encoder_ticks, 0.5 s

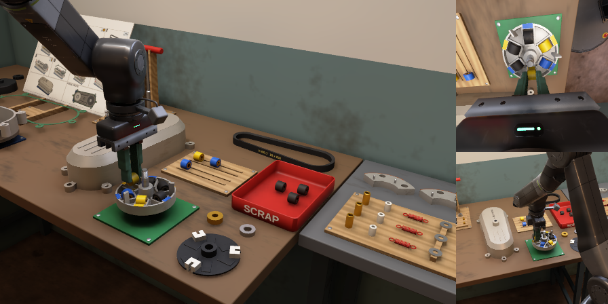R joints 11 39 93 0 48 -69, 509 -154 81, 0 0 -100, -85 52 0, 17. Torso joints 489. Camera -243 -365 497, 90 3 -43, 4 -100 2
2173,2497,3101,2045,2593,1261,17,489

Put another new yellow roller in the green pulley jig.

2173,2516,3105,2045,2572,1262,0,489
